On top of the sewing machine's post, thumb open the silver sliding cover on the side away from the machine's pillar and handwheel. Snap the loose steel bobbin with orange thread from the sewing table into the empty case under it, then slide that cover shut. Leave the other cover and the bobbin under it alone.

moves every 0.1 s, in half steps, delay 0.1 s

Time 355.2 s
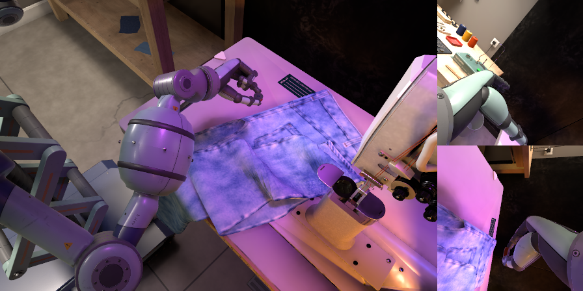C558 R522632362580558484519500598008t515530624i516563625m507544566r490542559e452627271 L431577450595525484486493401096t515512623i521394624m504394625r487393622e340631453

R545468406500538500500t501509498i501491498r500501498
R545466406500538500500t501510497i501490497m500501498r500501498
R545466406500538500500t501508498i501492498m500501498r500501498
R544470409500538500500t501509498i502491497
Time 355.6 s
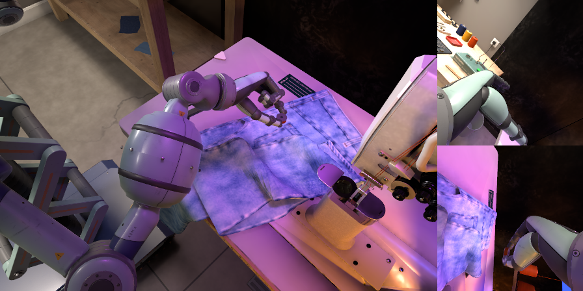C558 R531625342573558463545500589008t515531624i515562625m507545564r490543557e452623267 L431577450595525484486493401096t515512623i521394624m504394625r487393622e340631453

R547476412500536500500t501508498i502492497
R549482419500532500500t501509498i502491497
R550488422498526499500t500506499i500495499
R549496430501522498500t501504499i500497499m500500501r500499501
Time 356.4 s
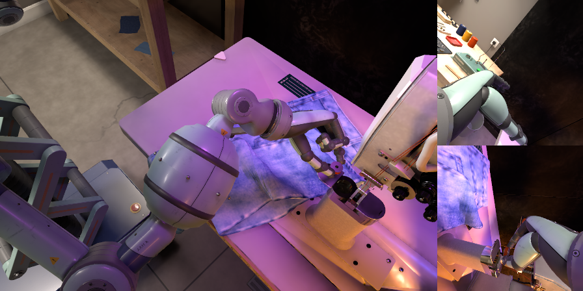C558 R551622313556558441573500569009t515530624i516563625m507545565r490542558e455618265 L431577450595525484486493401096t515512623i521394624m504394625r487393622e340631453

R511500480
R504500489t500503499m500499501r500500501
hold
hold
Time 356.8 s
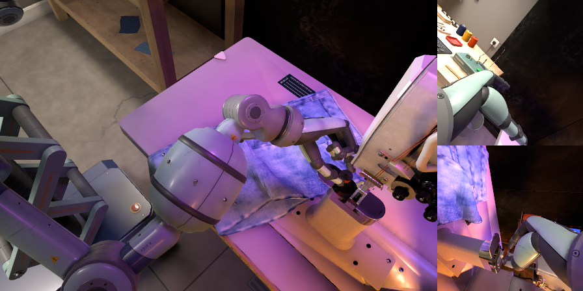C558 R553622311555558440574500568009t515530624i516563625m507544566r490542559e455618265 L431577449595525484486493401096t515512623i521394624m504394625r487393622e340631453

R497500497501502498500
hold
R495498496500500500500
R495498496
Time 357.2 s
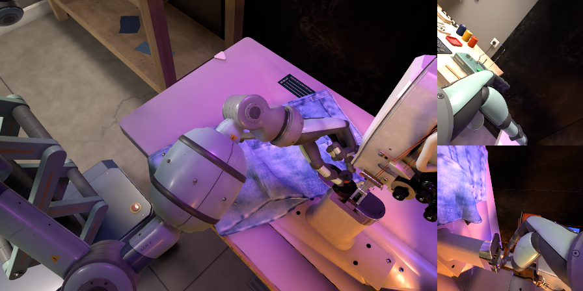C558 R553622311555557439574500567009t515530624i516563625m507544566r490542559e455618266 L431577450595525484486493401096t515512623i521394624m504394625r487393622e340631453

hold
R497500497
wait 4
R498504493
R501510490
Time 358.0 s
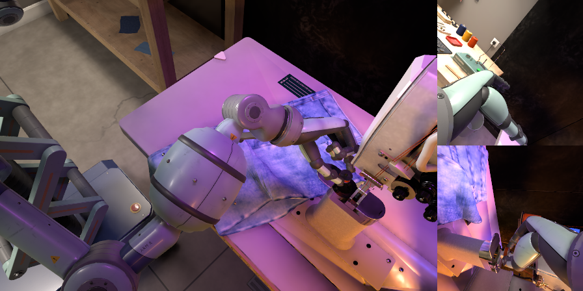C558 R553622311555557439574500568009t515530624i516563625m507544566r490542559e455618265 L431577450595525484486493401096t515512623i521394624m504394625r487393622e340631453

R503516486
R503518486
R501518490
R498516493
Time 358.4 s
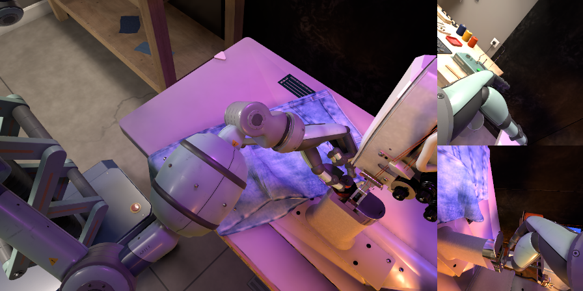C558 R554626309555557439574500567009t515530624i516563625m507544566r490542559e454619265 L431577450595525484486493401096t515512623i521394624m504394625r487393622e340631453

R497512497
R497506497
R497502497
hold
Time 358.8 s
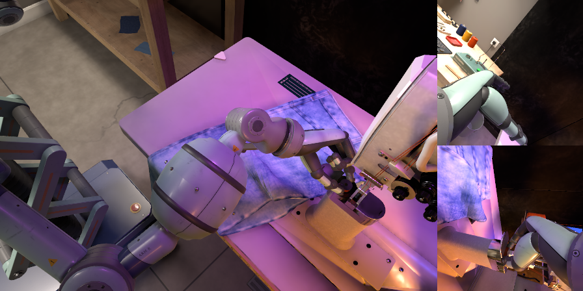C558 R554628309555557439574500567009t515530624i516563625m507544566r490542559e453620265 L431577450595525484486493401096t515512623i521394624m504394625r487393622e340631453

hold
R497502497t500502500i500498500
Rt501500500i501500500
Rt500499500i500501500
hold
Rt500499500i500502500
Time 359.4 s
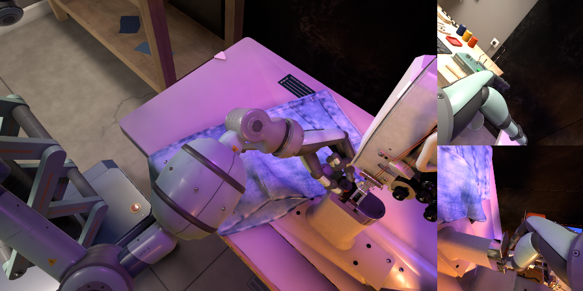C558 R554628309555557439574500567010t515529624i516564625m507544566r490542559e453620265 L430577450595525484486493401096t515512623i521394624m504394625r487393622e340631453

Rt500499500
Rt500494500i500507500
Ri500509501m500499503r500499503
R497496497i499510501m500498504r500499505
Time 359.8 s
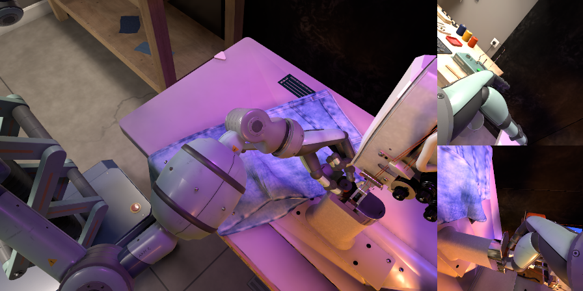C558 R554628309555557439574500567015t515525624i516567624m507544566r490542559e453620265 L430577450595525484486493401096t515512623i521394624m504394625r487393622e340631453

R496490494m500500506r500499505
R492482491502500501500t501499500i500502500m500501505
R487480487503500503500i500498500r500500502
R481484481505500504500
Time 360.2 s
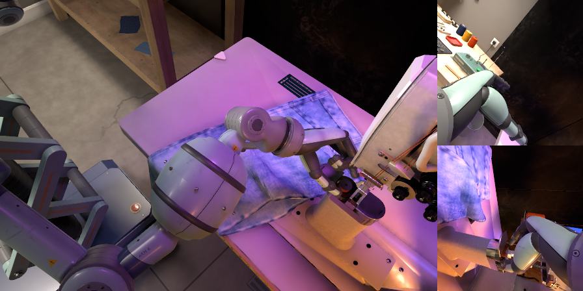C558 R554626309555558440574500568022t515522624i515575625m507543573r490540565e453619264 L431577450595525484486493401096t515512623i521394624m504394625r487393622e340631453

R474492476507500504500
R477498480506500506500
R482498483
hold
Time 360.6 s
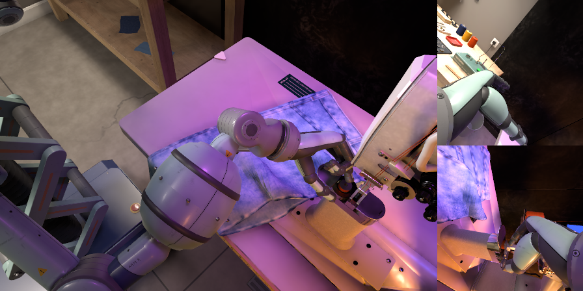C558 R550624305553562442574500568021t515522624i515572625m507544574r490541566e451618260 L430577449595525484486493401096t515512623i521394624m504394625r487393622e340631453

R494500494502502501500
R497500497
hold
R497500497
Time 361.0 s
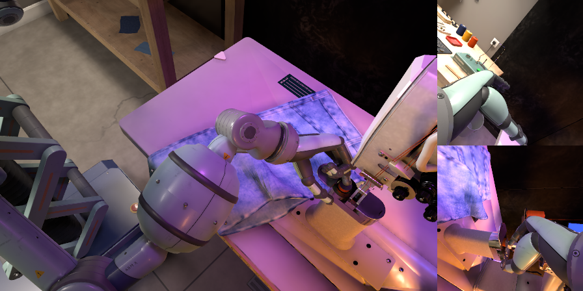C558 R549624305552563442574500567021t515522624i515572625m507544574r490541566e451619260 L431577450595525484486493401096t515512623i521394624m504394625r487393622e340631453

R497502497
R497506497
R496512499
R497514497
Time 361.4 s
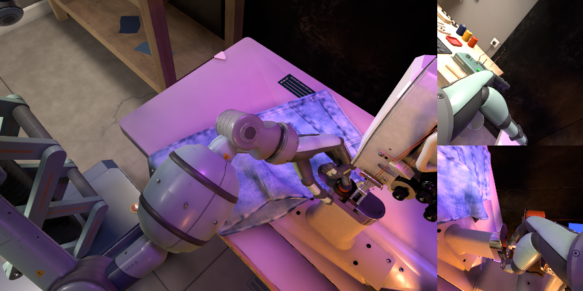C558 R549626305552563442574500567021t515522624i515572625m507544574r490541566e450619260 L431577450595525484486493401096t515512623i521394624m504394625r487393622e340631453

R497514497
R497518497
R497520497m499500501
R497522497i501499500
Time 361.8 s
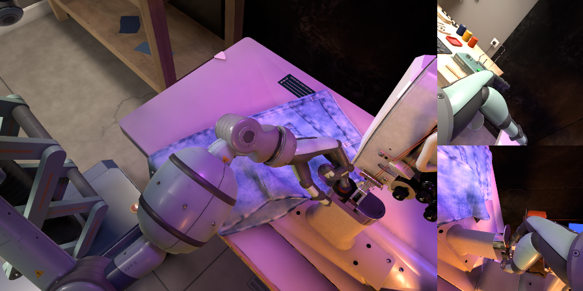C558 R549628305553563442574499567021t515522624i514572625m507543574r490541566e449620260 L430577450595525484486493401096t515512623i521394624m504394625r487393622e340631453

R497522497
R498522495
R498524495
R499526496
